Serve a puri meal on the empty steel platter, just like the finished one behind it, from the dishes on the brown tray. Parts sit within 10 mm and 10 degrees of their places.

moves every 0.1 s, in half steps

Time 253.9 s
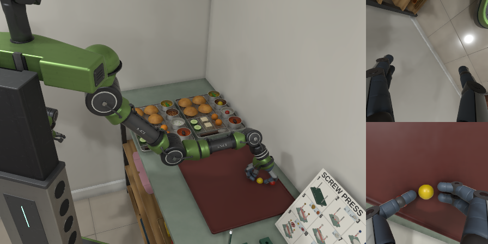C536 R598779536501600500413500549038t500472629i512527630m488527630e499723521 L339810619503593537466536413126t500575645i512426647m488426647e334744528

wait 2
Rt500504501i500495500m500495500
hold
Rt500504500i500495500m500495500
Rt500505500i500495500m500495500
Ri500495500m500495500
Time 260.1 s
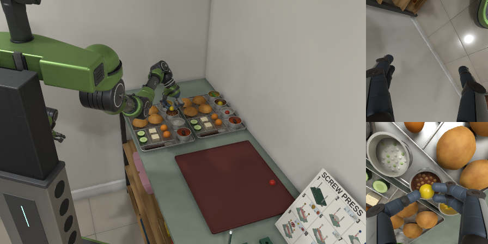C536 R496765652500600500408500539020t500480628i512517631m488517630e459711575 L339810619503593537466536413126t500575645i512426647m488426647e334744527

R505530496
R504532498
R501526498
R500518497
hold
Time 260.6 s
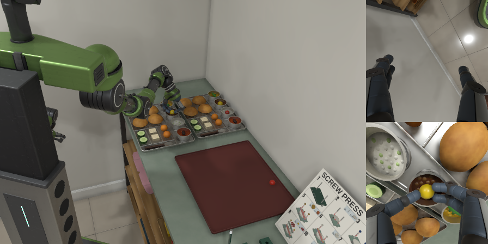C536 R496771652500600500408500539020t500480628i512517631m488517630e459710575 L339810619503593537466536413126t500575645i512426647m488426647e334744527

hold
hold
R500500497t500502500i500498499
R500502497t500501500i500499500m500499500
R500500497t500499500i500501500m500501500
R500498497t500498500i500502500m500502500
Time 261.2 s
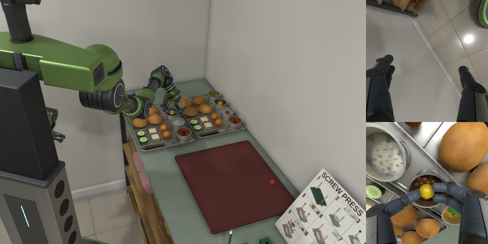C536 R496771652500600500408500539020t500480629i512517631m488517630e459710575 L339810619503593537466536413126t500575645i512426647m488426647e334744527

R500496497i500502500m500502500
R500490497t500500499
R500478497t500501500
R505466494i500503500m500502500
R521458476t500499501i500502500
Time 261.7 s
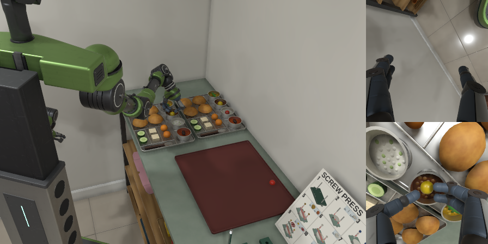C536 R497769652500600500408500539023t500479629i512520631m488519631e459711575 L339810619503593537466536413126t500575645i512426647m488426647e334744527

R542456454500498500500
R563464430
R578472416
R588484406500498500500
R591492403
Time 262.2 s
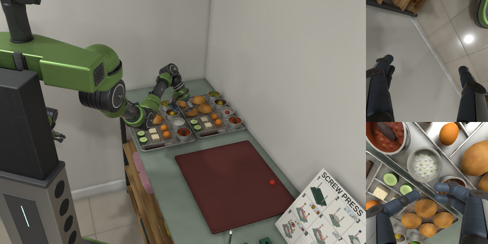C536 R510762638500600500408500538026t500478629i512521631m488521631e464719565 L339810619503593537466536413126t500575645i512426647m488426647e334744527

R591496403498496499500
R591498403
R589498405
R591500403500498500500
R591498403500498500500
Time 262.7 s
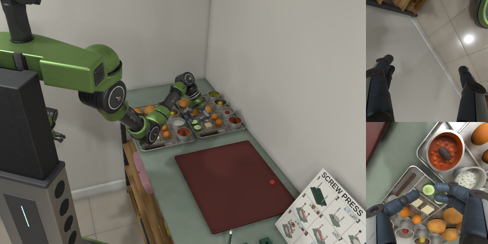C536 R530761618500600500407500536026t500478629i512521631m488521631e470726552 L339810619503593537466536413126t500575645i512426647m488426647e334744527

R589498402
R588498403498498499500
R589498405
R589498405498496499500
R589498405
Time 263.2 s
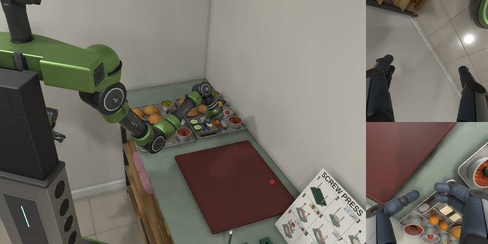C536 R550761597500600500406500535026t500478629i512521631m488521631e477729542 L339810619503593537466536413126t500575645i512426647m488426647e334744528

R591498403
R589498402501498498500
R589498402
R588498403501498498500
R589496405
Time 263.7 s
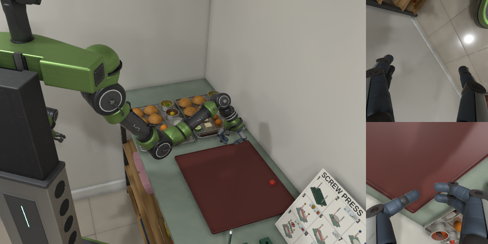C536 R569761576500600500406500533026t500478629i512521631m488521631e484728535 L339810619503593537466536413126t500575645i512426647m488426647e334744528

R589496405498496499500
R589500405
R588506403
R588510403501498498500
R587514405
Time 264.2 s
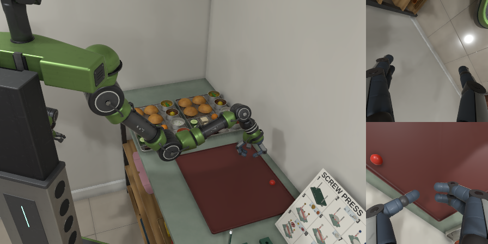C536 R589763556500600500405500531026t500478629i512521631m488521631e495724528 L339810619503593537466536413126t500575645i512426647m488426647e334744528

R587514405501498498500
R585514407
R575510417500498497500
R563506430
R545500451
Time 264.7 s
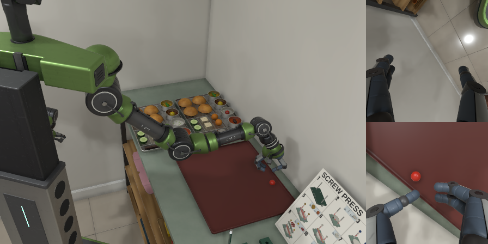C536 R607766537500600500405500530026t500478629i512521631m488521631e507716521 L339810619502593537466536413126t500575645i512426647m488426647e334744528

R530498467
R513496482500498500500
hold
hold
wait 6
R496498499
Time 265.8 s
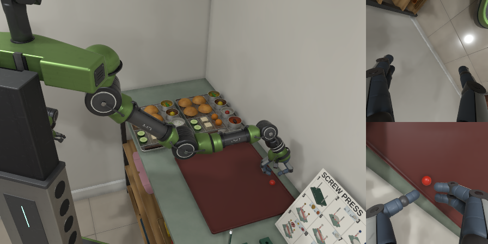C536 R611766533500600500404500529026t500478629i512521631m488521631e510713520 L339810619502593537466536413126t500575645i512426647m488426647e334744528

R494498501
hold
hold
hold
R498510499t500496500i500504500m500504500
R497524498t500495500i500505500m500505500
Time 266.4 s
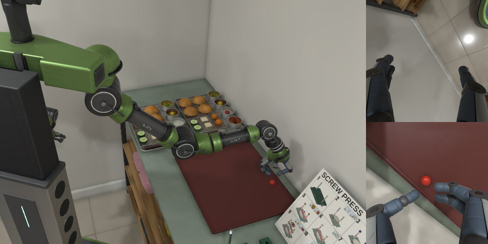C536 R611766533500600500404500529027t500477629i512522631m488521631e510714520 L339810619502593537466536413126t500575645i512426647m488426647e334744528

R497542498
R497552498500502497500
R497554498
R498548499
R498534499500500500500
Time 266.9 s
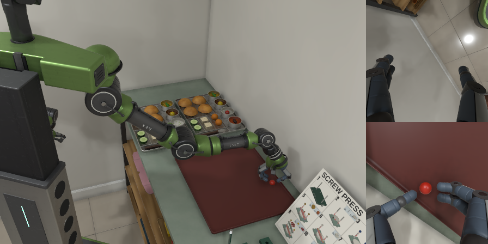C536 R611777533501600500405501530035t500473629i512526631m488526631e509714520 L339810619502593537466536413126t500575645i512426647m488426647e334744528

R498520499
R498508499
hold
Rt500499501
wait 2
Rt500504501i500495500m500495500
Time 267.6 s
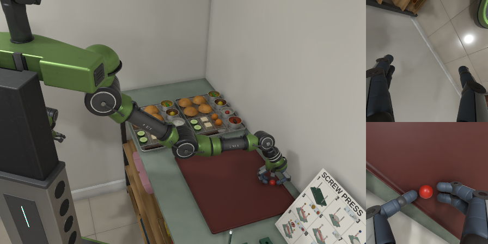C536 R611779533501600500405501530035t500474629i512526631m488526631e510713520 L339810619502593537466536413126t500575645i512426647m488426647e334744528

hold
Rt500504501i500495500m500495500
Rt500504500i500495500m500495500
Rt500505500i500495500m500495500
Ri500495500m500495500
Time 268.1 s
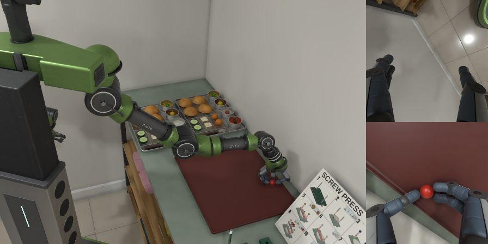C536 R611779533501600500405501530022t500480629i512518631m488518631e510713520 L339810619502593537466536413126t500575645i512426647m488426647e334744528

Rt500504501i500495500m500495500
Rt500499501i500495500m500498500
Rt500501500i500499499m500499499
Rt500503498i500498498m500498498
R497500498
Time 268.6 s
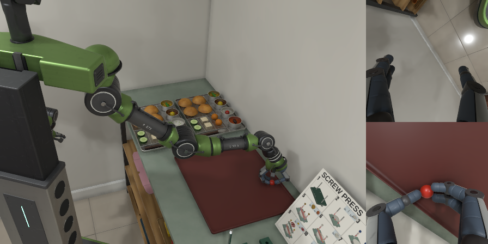C536 R611779533501600500405501530017t500482629i512515631m488516630e510713520 L339810619502593537466536413126t500575645i512426647m488426647e334744528

R496492499
R496482499m500497499
R496474499
R493462502
R486448509
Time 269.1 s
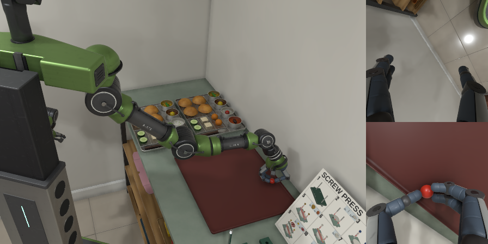C536 R611776533500600500405500530016t500482628i512515630m488516630e509714520 L339810619502593537466536413126t500575645i512426647m488426647e334744528

R468436526500498500500
R446432545
R426438565500496500500
R412454577500494500500
R406472582
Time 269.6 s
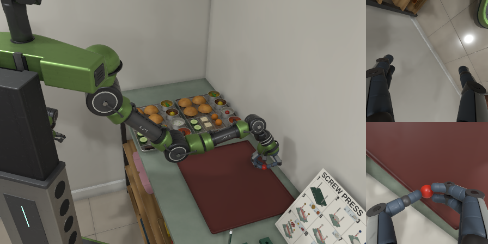C536 R600764544501600500404501528016t500482628i512515630m488515630e500721523 L339810619502593537466536413126t500575645i512426647m488426647e334744528

R403488585502494501500
R403496585500494503500
R402498587500494503500
R403498585
R402498587500496500500
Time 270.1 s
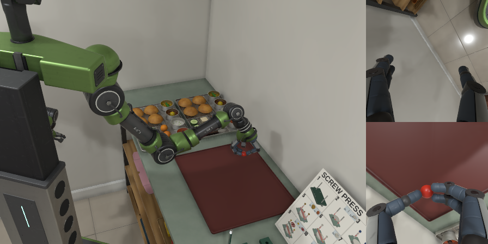C536 R579762562500600500403501524016t500482628i512515630m488515630e487729528 L339810619502593537466536413126t500575645i512426647m488426647e334744528

R402498587500494500500
R402500587500494500500
R403500585502494501500
R403498585502494501500
R403498585502494501500
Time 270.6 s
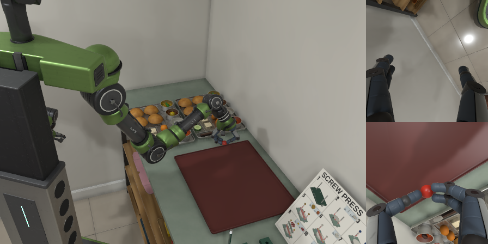C536 R558762582501600500402501520016t500482628i512515630m488515630e476733533 L339810619502593537466536413126t500575645i512426647m488426647e334744528

R403498585
R402498587500494500500
R403500585499494502500
R403500585499494502500
R403502585502494501500
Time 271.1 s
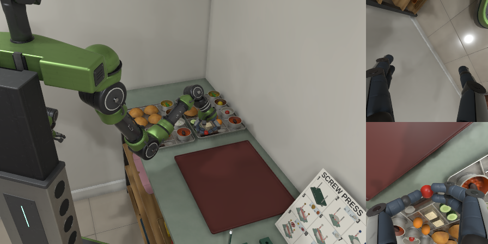C536 R538763600501600499401501516016t500482628i512515630m488515630e469733539 L339810619502593537466536413126t500575645i512426647m488426647e334744528

R403504585
R403506585502494501500
R403506585
R405506586500494500500
R410504580
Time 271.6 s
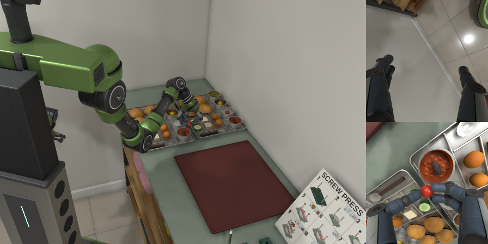C536 R517764619501600500401501512016t500482628i512515630m488515630e462732547 L339810619502593537466536413126t500575645i512426647m488426647e334744528

R421504568500496500500
R440500553502496501500
R459500534
R476498519
hold
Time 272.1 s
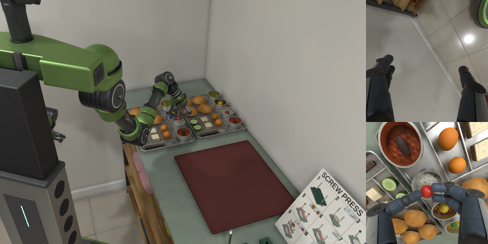C536 R504765631500600500400500509016t500482628i512515630m488515630e459729553 L339810619503593537466536413126t500575645i512426647m488426647e334744528

hold
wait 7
R501500498
hold
hold
hold
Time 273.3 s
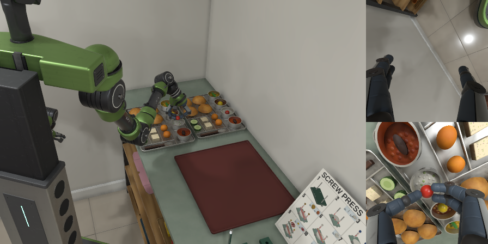C536 R504765631500600500400500509016t500482628i512515630m488515630e459729553 L339810619503593537466536413126t500575645i512426647m488426647e334744528

R502516497
R502534497
R501538496498498499500
R501528496
R500514497
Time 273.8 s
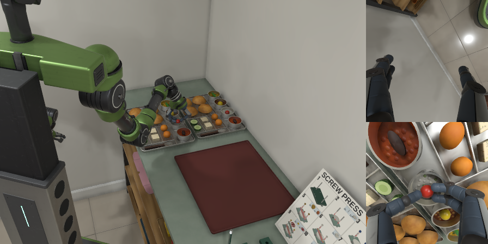C536 R505770631501600499400501509016t500482628i512515630m488515630e458730552 L339810619503593537466536413126t500575645i512426647m488426647e334744528

hold
hold
hold
R500500500t500502500m500499500
Rt500501500i500499500
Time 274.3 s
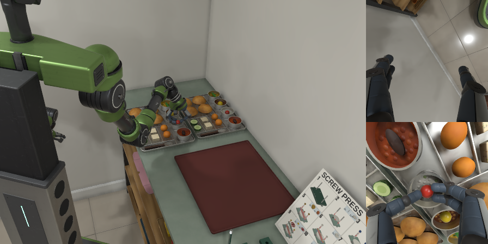C536 R505771631501600499400501508016t500482628i512515630m488516631e458730552 L339810619503593537466536413126t500575645i512426647m488426647e334744528

Rt500499500i500501500m500501500
R500498497t500498500i500502500m500502500
R500496497i500502500
R500492497m500502500
R500486497i500502500m500502500
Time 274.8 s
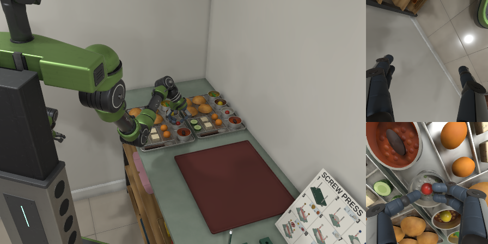C536 R505771631501600499400501508020t500480629i512517630m488518631e458730552 L339810619503593537466536413126t500575645i512426647m488426647e334744528

R498482499i500502500m500502500
R498476499
R498474499t500499501
R498478499
R500488497
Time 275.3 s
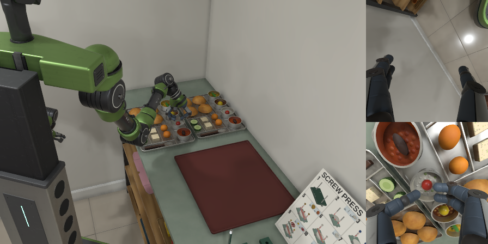C536 R505766631501600500400501509022t500480629i512519631m488519631e458729553 L339810619503593537466536413126t500575645i512426647m488426647e334744528

hold
hold
hold
R490488503497496500500t500492500i500509500m500508500
R480476507490492500500t500483505i500517505m500517505
R462460514482484497500t500477515i500520514m500520514
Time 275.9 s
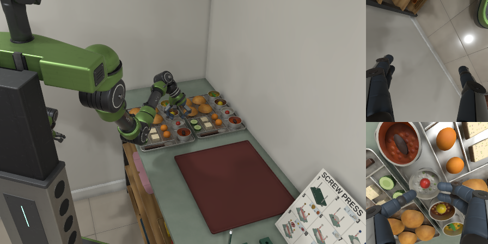C536 R503764631501600496400501506045t500468633i512530634m488530634e458729554 L339810619503593537466536413126t500575645i512426647m488426647e334744528

R446450519474476495500t500475515i500521514m500522514
R432434524468470493500t500477509i500526509m500526509
R425422526466468492500t500474503i500528504m500528504
R424414525466468489500t500479501i500522502m500522502
R426410525467468488500
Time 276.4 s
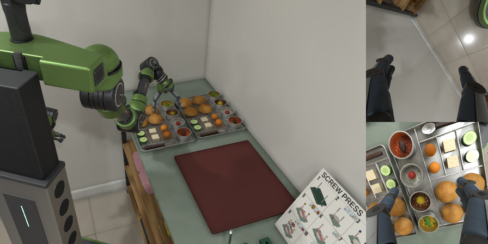C536 R488749636510596474402506482122t500430646i512569647m488569647e453722565 L339810619503593537466536413126t500575645i512426647m488426647e334744528

R428410523467468488500t500493499i500507499m500507499
R426410525468466486500
R424414525468464483500
R421418525467464480500t500499500
R425436523469466482500i500501500
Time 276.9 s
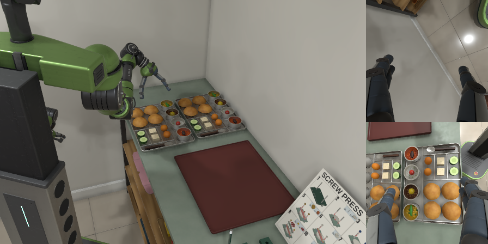C536 R473730642531585457411510456126t500425645i512574646m488574647e442713575 L339810619503593537466536413126t500575645i512426647m488426647e334744527

R433454519473468482500
R449474514481476486500
R464486508486482489500
R482494504
R493498500
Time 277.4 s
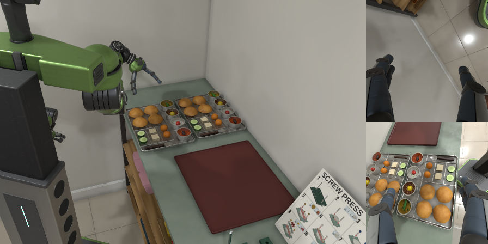C536 R464726645545575452420511441126t500425645i512574646m488574647e434709578 L339810619503593537466536413126t500575645i512426647m488426647e334744527

hold
hold
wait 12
R511502508506502505500t500508500i500491500m500491500
R523506520514506511500t500512500i500488500m500488500
R535520534524508518500t500511500i500489500m500489500
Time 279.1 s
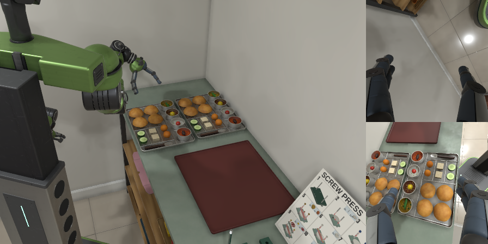C536 R464726646543577453419511442122t500430646i512569647m488568647e435708579 L339810619503593537466536413126t500575645i512426647m488426647e334744527

R545536544529510522500t500511500i500489500m500489500
R551556549534512525500t500511500i500489500m500489500
R554570551535512527500t500511500i500489500m500489500
R553580553537512528500t500510500i500489500m500489500
R551584551537512528500t500511500i500489500m500489500
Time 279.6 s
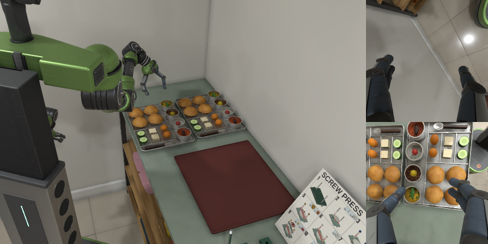C536 R475739658524593471412508452084t500449646i512550647m488549647e444706580 L339810619503593537466536413126t500575645i512426647m488426647e334744527

R552584554538512529500t500511500i500488500m500489500
R552578554540510527500t500511500i500488500m500489500
R550562550538510526500t500511500i500488500m500488500
R545544544534508521500t500512500i500488500m500488500
R535526534528506516500t500512500i500488500m500488500
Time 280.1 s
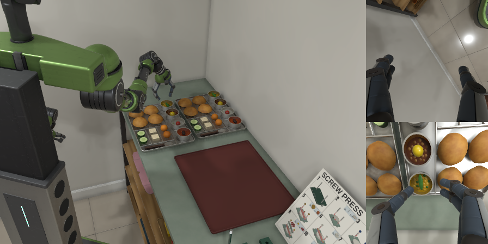C536 R485755670503600496408501461049t500466646i512532647m488532647e454706580 L339810619503593537466536413126t500575645i512426647m488426647e334744527

R525512524520504510500t500513500i500487500m500487500
R513504512512502507500t500504499i500499499m500498499
Rt500506498i500496499m500496499
Rt500505500i500496500m500496500
R500498497500500500500t500504500i500496500
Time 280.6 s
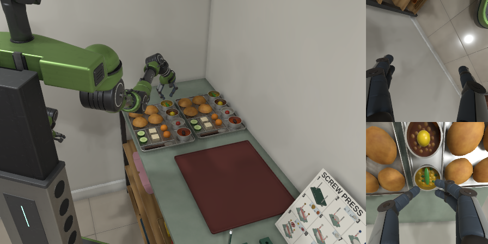C536 R488756674498600505407500463029t500477645i512523646m488523646e456706579 L339810619503593537466536413126t500575645i512426647m488426647e334744527

Rt500503500i500496500m500496500
Rt500502499
Rt500505499i500496499m500496499
Rt500501500i500499500m500499500
Rt500503499i500498499m500497499
Rt500498501i500500501m500500501
hold
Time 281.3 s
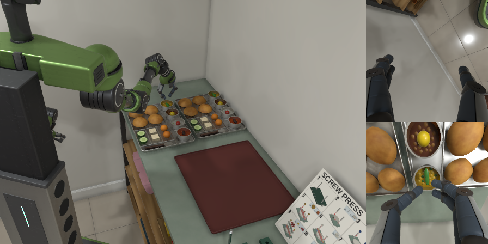C536 R488756673498600505407500463018t500482645i512518647m488517647e456706579 L339810619503593537466536413126t500575645i512426647m488426647e334744527

Rt500498501
R500488497t500490500i500509500m500509500
R500474497t500482500i500517500m500518500
R498452496t500476500i500524500m500525500
R498430493t500474500i500527500m500527500
R494412491t500473500i500528499m500528499
